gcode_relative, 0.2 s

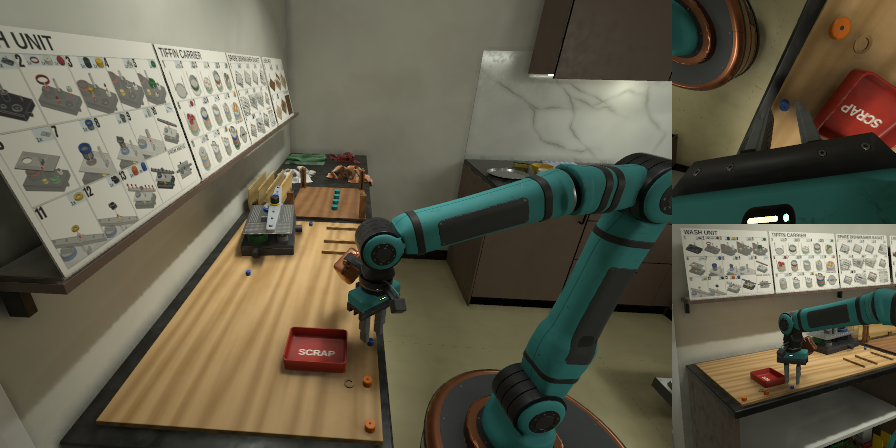R 497 54 46, 0 0 -100, 78 62 0, 31. Camera 574 646 579, 1 -91 -42, -100 -2 2

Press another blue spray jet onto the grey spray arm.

G91 G1 X-0.5 Y-0.8 Z-9.5
